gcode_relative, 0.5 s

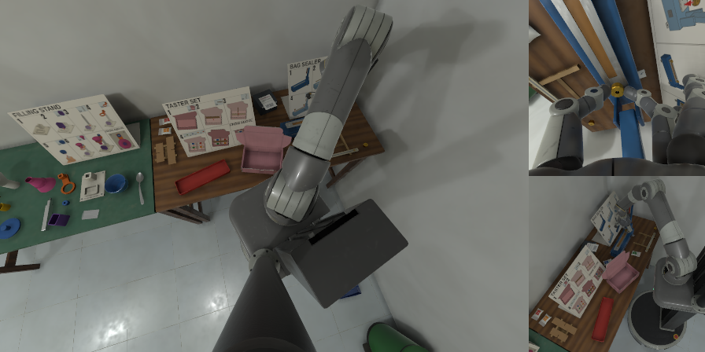R 410 -520 103, -14 -16 -98, 75 -66 0, 20, tips 0 -22 175, 30 110 168, 0 21 177, -30 113 167. Camera -11 128 912, 31 -19 -93, -51 -86 0

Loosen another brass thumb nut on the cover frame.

G91 G1 X-1.8 Y1.5 Z-0.4 A0.2 B-0.2 C56.5 S5.2
M100 (thumb) 0.0 -3.4 1.3
M100 (index) 0.0 -9.9 5.9
M100 (middle) 0.0 4.2 1.9
M100 (ring) 0.0 -2.2 1.4
